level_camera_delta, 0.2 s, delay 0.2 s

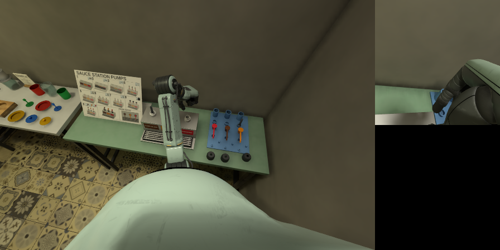R -6 629 552, 0 100 0, 71 0 70, 10, tips 19 35 149, 21 77 150, 8 52 90, -13 48 80. Base. Head -8 56. Camera 845, 0 83 56, 100 0 0

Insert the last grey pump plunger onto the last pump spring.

R597513499500500500501t501500500i500499500m500500500r500500500 B500500500
